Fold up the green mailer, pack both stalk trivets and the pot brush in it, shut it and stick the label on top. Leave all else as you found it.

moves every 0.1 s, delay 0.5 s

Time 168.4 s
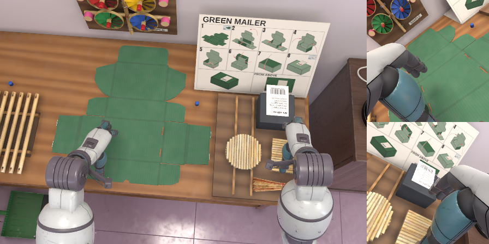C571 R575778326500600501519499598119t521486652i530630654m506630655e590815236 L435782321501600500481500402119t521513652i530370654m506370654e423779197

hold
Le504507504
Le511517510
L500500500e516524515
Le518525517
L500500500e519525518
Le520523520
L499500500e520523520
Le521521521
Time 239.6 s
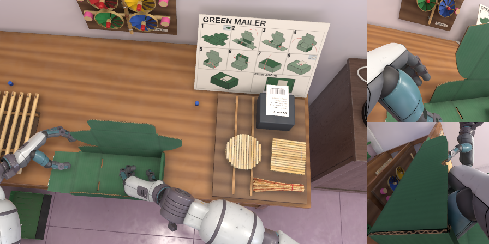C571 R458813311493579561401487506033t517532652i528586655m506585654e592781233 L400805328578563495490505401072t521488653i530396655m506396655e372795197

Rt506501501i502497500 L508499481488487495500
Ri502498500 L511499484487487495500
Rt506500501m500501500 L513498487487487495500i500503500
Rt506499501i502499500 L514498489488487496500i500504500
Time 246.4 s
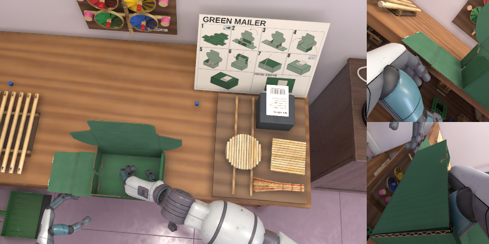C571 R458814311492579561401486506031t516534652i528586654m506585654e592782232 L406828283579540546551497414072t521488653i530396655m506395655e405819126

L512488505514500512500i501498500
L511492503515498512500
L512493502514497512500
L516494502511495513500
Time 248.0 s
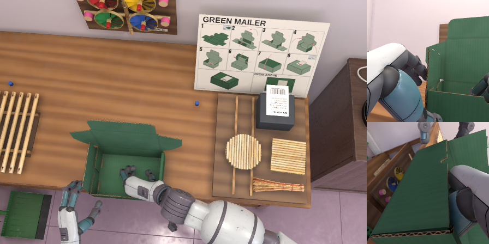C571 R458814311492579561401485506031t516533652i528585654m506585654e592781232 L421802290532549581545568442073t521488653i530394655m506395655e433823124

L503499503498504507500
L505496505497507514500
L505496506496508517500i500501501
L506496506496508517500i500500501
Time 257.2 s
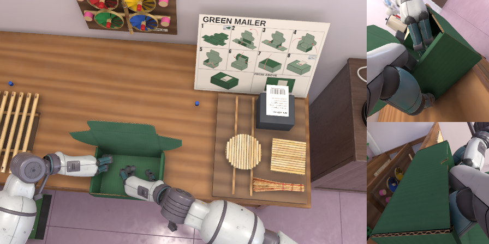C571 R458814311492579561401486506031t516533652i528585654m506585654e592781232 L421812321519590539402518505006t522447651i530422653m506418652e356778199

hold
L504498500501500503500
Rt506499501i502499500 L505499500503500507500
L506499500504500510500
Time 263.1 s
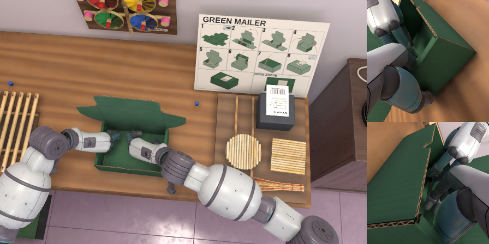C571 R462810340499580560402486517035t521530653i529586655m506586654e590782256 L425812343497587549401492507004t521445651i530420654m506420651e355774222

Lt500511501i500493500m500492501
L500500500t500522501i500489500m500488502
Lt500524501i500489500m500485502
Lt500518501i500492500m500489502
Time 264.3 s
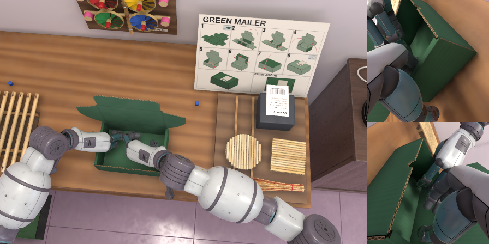C571 R462801336500580560403486518035t521530653i529586655m506586654e590780257 L424812343497587550401492507052t521475653i530404655m506400654e355774222

R500494500501500500500e498498498 L500493501e500496500
R500483501e495493494 L500483502501500500500m500503500e502487500
R500471502501500500500e493484492 L500472502e503478499
R500468501501500500500e493478491 L500467501501500500500e504474499
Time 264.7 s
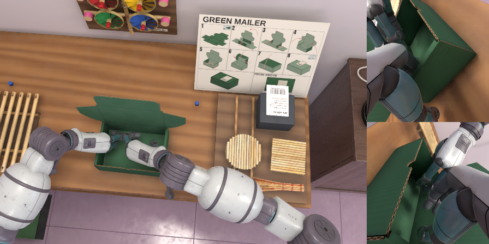C571 R462801336500580560403486518035t521530653i529586655m506586654e591780257 L425811343497587550401492507050t521476653i530408655m506403654e354774221

R500470500e494477491 L500469500e504474499
R500476500e495477490 L500475500e505476498
R500482500e495478489 L500483499e506478496
R500490498e495480486 L500490499499500500500e508480495
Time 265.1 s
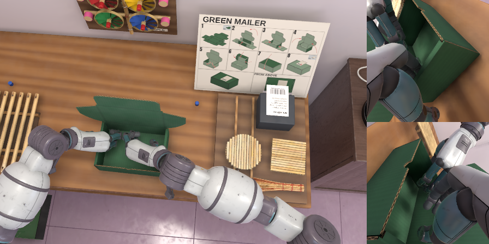C571 R462798336500579561403486518035t521530653i529586655m506586654e590779256 L425808343497586550401492507048t521476653i530408655m506406654e355772222

R500501497499500500500e495487485 L500501497498500500500e508487494
R500508497498500500500e497497490 L500507497
Re498503496 L500508497
hold
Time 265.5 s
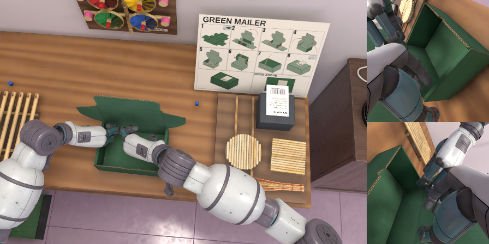C571 R462784337500579562403486518035t521530653i529586655m506586654e587769252 L424795344497586551401492507048t521476653i530408655m506408654e356761221

hold
R501496499 L498495499501500500500t500501500i500499500
R508495493t500496500i500503500m500504500 L488485490505500499500t500504500i500496500m500496500
R515491489t500493500i500507500m500507500 L477471483509500498500
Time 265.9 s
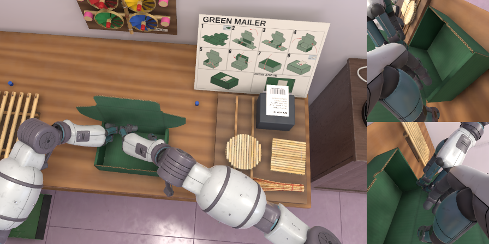C571 R462783336500580560403486518035t521530653i529586655m506586654e585764247 L425793343497587550401493507048t521476653i530408655m506408654e359755219

R519489485t500490500i500510500m500510500 L474466479508499495500
R519490484499499500500t500489500i500511500m500511500 L478472480503496492500
R521493488497499499500t500488500i500511500m500511500 L485482486495492488500
R523495492496499499500t500488500i500511500m500511500 L492490492488488485500
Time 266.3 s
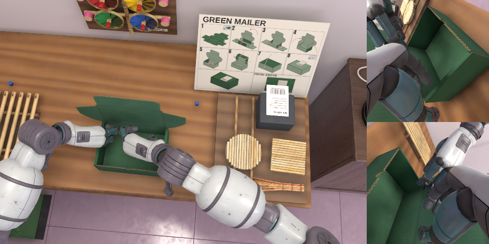C571 R462784336500580560403486518035t521530653i529586655m506586654e585764247 L424794342497587550401492507048t521476653i530408655m506408654e359756219

R524496493495499499500t500488500i500511500m500511500 L495495495484487483500
R524496492494499499500t500489500i500511500m500511500 L496495494484486482500
R524495492494499499500t500489500i500511500m500511500 L495495493484486482500
R525496492494498499500t500489500i500511500m500511500 L494495492484486482500
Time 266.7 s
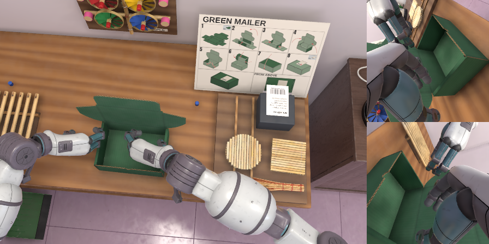C571 R470779329499580560402486517059t521519653i529598655m506598654e595762243 L414781334501582557400500502055t521479653i530404655m506404654e347750204

R525496492493498499500t500489500i500510500m500511500 L494495493484486482500
R525497493493498499500t500489499i500510499m500511500 L495497493484486482500
R525498494493499499500t501491499i500508499m500509500 L495497493484486482500
R524498494493499499500 L495498492484486483500
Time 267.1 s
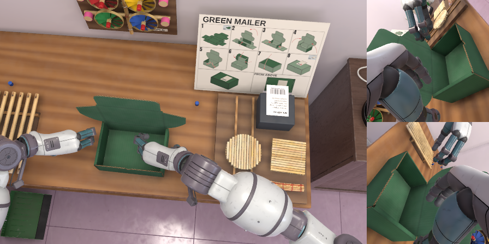C571 R479778327500584555402489517084t521506653i530610655m505610654e602759242 L413779331512590542403520484055t521479653i530404655m506404654e347751203

R524497493493498499500 L494497492484486483500
R525497493493498499500t500499500 L494497491484487482500
R525498495494499499500 L495497492484486482500
R525499497494499499500 L495498492484486482500
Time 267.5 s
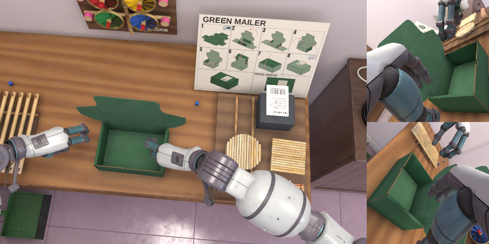C571 R489777323499588547401491515113t521491653i530625655m505625655e611754240 L411777327529592524417537458055t521479653i530404655m506404654e347752199

R525499498494498499500 L495499491484486482500
R525499499495499499500 L495499491484486482500e494498480
R525500502496499499500 L495499491484487483500e493497479
R525501505497499499500 L495498490484487483500e494497479
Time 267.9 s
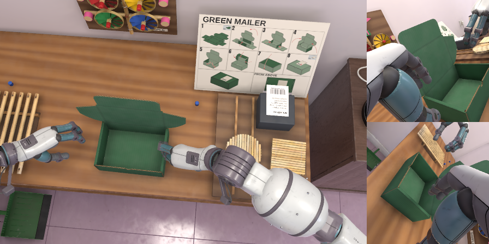C571 R499776320499592539401494513119t522486652i530628654m505630655e618749238 L409776323549586511439543434055t521479653i530404655m506404654e346754193

R525502506497499500500 L496499490484486482500e495497477
R526502507497500500500 L495498492484486483500e493493478
R526502507 L494498497482486487500
R525503507498500499500 L493496505480486490500
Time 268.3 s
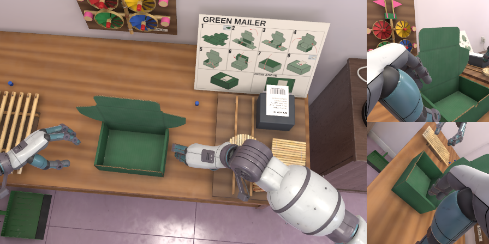C571 R510776318500595532401496512119t522486652i530628654m505630655e625745235 L408774319569572504465538414055t521479653i530404655m506404654e344754185

R525501507498499499500 L490492514478486494500
R525503507497499499500 L488492520476486497500
R526503508 L487491522476486499500
R525502507498500500500 L487492521476486499500
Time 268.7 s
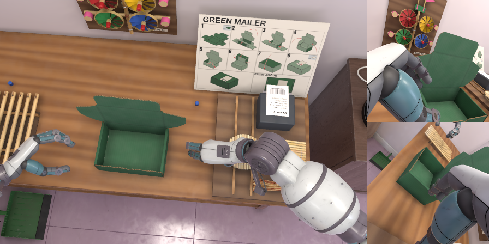C571 R520776321500596528401497511119t522486652i530628654m505630655e629742232 L406773316584554505491522403055t521480653i530404655m506404654e342752176

R525502506497500500500 L486492521476486499500
R525501507497499499500 L486491521476485499500
R526502507498499499500e506492498 L487491522476485499500
R525502507498500500500e507492497 L487491522476486499500
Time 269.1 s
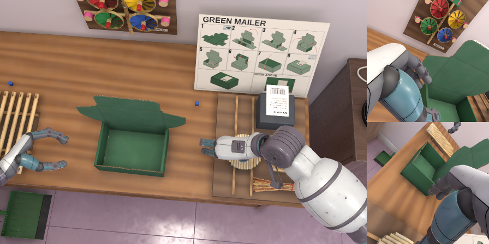C571 R531777323501597525400498510119t522486652i530628654m505630655e633740229 L403770320588546506512491401055t521480653i530404655m506404654e333736179

R525502507498500500500 L487491522476486499500
R524501507498499499500 L488491520477487499500
R516500505 L494494513485492500500
R506500502499500500500 L498497505
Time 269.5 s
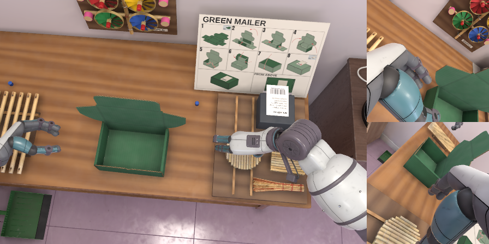C571 R543778327501598521400499509119t522486652i530628654m505630655e636737227 L397766330589546508531454417055t521480653i530404655m506404654e331724192

hold
hold
hold
R500501500
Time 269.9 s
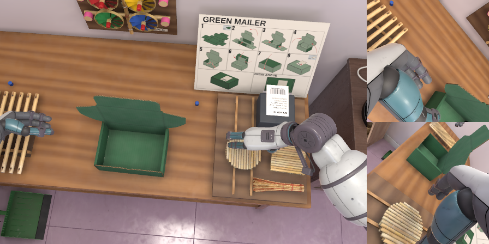C571 R552779329501598518400500508119t522486652i530628654m505630655e637735227 L392763338588546509542431441055t521480653i530404655m506404654e334725203

hold
R500502500
R500501500 L500500500
hold
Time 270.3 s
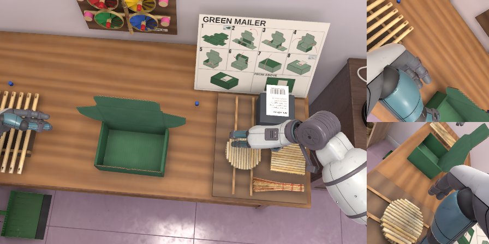C571 R553779329501598518400500508119t522486652i530628654m505630655e637735227 L391762339588547509543428446055t521480653i530404655m506404654e335725205

hold
Rt500499500i500504499m500501500
Rt500492497i500512495m500506497
Rt498482491i500522487m500512492
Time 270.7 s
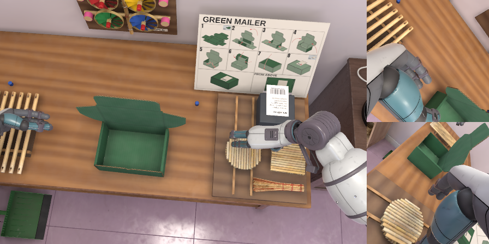C571 R553780329501598518400500508119t522486652i530628654m505630655e637735227 L392762339588547508543428445055t521480653i530404655m506404654e335725205

Rt500475484i500525480m500523484
Rt500478482i500518484m501522483
Ri500510489m501514488
Rt498494493i500505494m500509491
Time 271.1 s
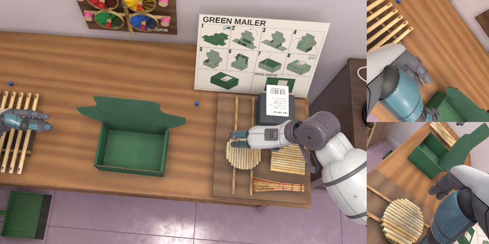C571 R553780329501598518400500508119t521485652i530630653m505630655e637735227 L392762339588547508543428445055t521480653i530404655m506404654e335725205

Rt500498497i500503497
hold
R497510500t501504503i500497504m500495505
R490527501t500507507i500492507m500491509
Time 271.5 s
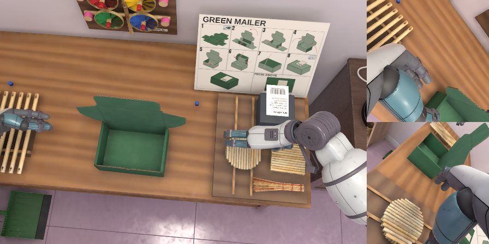C571 R553779329501598518400500508119t521459635i530656634m506654637e637735227 L392762339588547508543428445055t521480653i530404655m506404654e335725205

R486541501t500510510i500489510m500488511
R485543502t500511509i500489510m500489510
R489538502t500511508i500489509m500489509
R493531501t500509505i500489508m500494504
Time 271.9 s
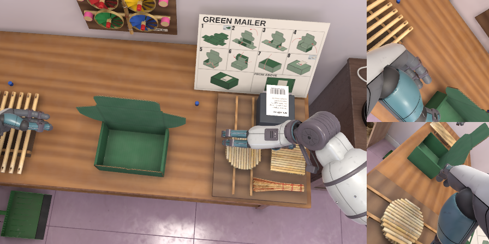C571 R553780330501598518400500508119t521456630i530660630m506660631e637735227 L392762339588547508543428445055t521480653i530404655m506404654e335725205

R498526500t500506503i500494504m500494503
R500523500t500504502i500495503m500496503e497506498
R500519499e498504499
R500509500t500501501m500499500
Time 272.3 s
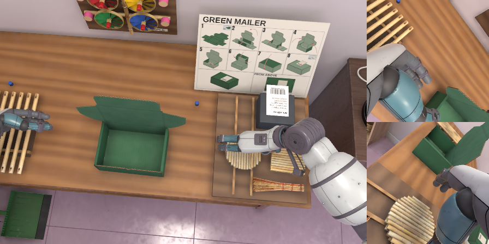C571 R548796330501599517400500508119t521467641i530648642m506647644e633742227 L392762339588547508543428445055t521480653i530404655m506404654e335725205

Rt500501499i500495502m500496501
Rt500496497i501500500m500499500
Rt500501501i500501500
Rt500505503i500499501m500500499
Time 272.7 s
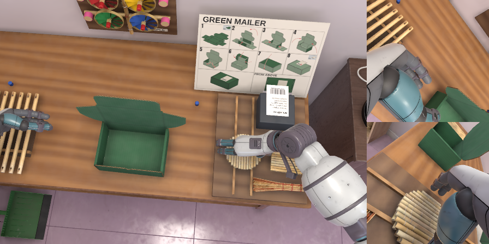C571 R547807330501598517400500508119t521476646i530639648m506639649e630746227 L392762339588547508544428445055t521480653i530404655m506404654e335725205

Rt500513505i500493503m500497501
R500499500t501518505i500488504m500494502
Rt500497499i500503498m500502500
Rt500491497i500508497
